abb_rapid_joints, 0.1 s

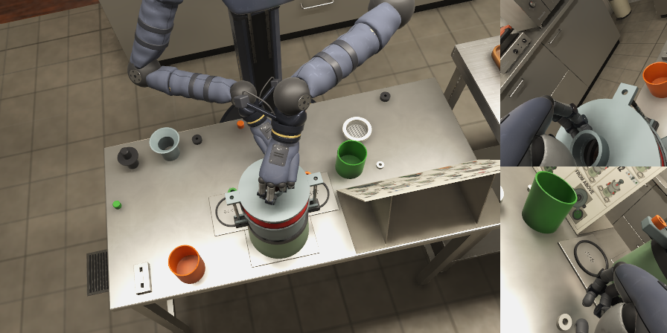R joints 4 33 -43 118 8 -64 31, 399 -107 52, 0 0 -100, 93 38 0, 7, tips 17 31 106, 18 63 108, 6 44 74, -10 40 66, -21 39 60. L joints 85 -6 -87 61 64 -59 35, 609 -181 294, 0 0 -100, -79 61 0, 40, tips 15 -18 124, 24 -73 125, 5 -73 125, -10 -43 56, -22 -41 51. Torso joints 772. Base. Camera 1023 -286 1178, -47 7 -88, 32 94 -9
T_ROB_R: MoveAbsJ [3.8,32.9,-43.2,118.5,7.9,-64.2,31.5], vmax, fine, tool0;
T_ROB_R: g_MoveTo 6.9;
T_ROB_R: Set_thumb [17.3,31.4,106.3];
T_ROB_R: Set_index [18.2,63.0,108.3];
T_ROB_R: Set_middle [6.2,43.5,74.1];
T_ROB_R: Set_ring [-10.0,40.0,65.9];
T_ROB_R: Set_little [-21.0,38.9,59.6];
T_ROB_L: MoveAbsJ [85.3,-5.8,-86.8,61.3,64.1,-59.3,34.6], vmax, fine, tool0;
T_ROB_L: g_MoveTo 40.4;
T_ROB_L: Set_thumb [15.4,-17.6,124.3];
T_ROB_L: Set_index [24.4,-73.2,125.3];
T_ROB_L: Set_middle [5.5,-72.8,125.0];
T_ROB_L: Set_ring [-9.7,-42.7,55.9];
T_ROB_L: Set_little [-21.8,-41.3,50.9];
Set_torso [772.0];
Set_base [0.0,0.0,0.0];

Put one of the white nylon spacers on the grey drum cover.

T_ROB_R: MoveAbsJ [3.7,32.9,-43.2,118.5,7.9,-64.2,31.5], vmax, fine, tool0;
T_ROB_R: g_MoveTo 32.6;
T_ROB_R: Set_thumb [18.3,12.4,123.3];
T_ROB_R: Set_index [17.1,88.0,125.3];
T_ROB_R: Set_middle [4.2,56.5,108.1];
T_ROB_R: Set_ring [-10.1,40.1,65.0];
T_ROB_R: Set_little [-20.7,38.8,59.7];
T_ROB_L: MoveAbsJ [85.4,-5.7,-86.8,61.5,64.1,-59.3,34.7], vmax, fine, tool0;
T_ROB_L: g_MoveTo 25.5;
T_ROB_L: Set_thumb [18.3,-53.3,113.1];
T_ROB_L: Set_index [22.0,-54.5,120.3];
T_ROB_L: Set_middle [6.1,-55.3,119.0];
T_ROB_L: Set_ring [-9.8,-43.0,55.8];
T_ROB_L: Set_little [-21.1,-40.5,51.6];
